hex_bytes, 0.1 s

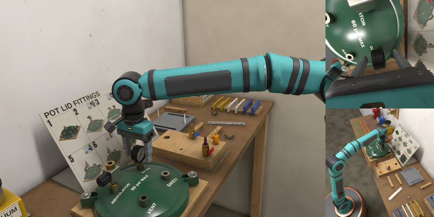R -113 439 707, 0 100 0, -83 0 55, 73. Camera 1429, -3 37 93, 100 8 0

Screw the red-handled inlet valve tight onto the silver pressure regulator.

7FB8067FB8077FD7E9569
